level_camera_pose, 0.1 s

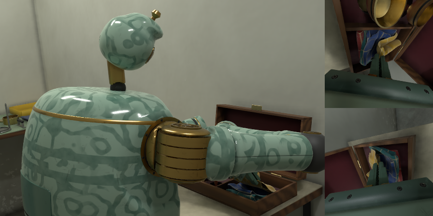R 247 500 1157, 46 82 35, -63 58 -52, 3. L 205 499 1210, 64 77 4, 65 -56 51, 3. Base. Camera 586, -2 21 98, 100 8 0
R562625539546582535437558448003 L551625553564577504565444551003 B500500500

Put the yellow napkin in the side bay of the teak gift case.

R561626539546582535437558448006 L551625553564577504565444551006
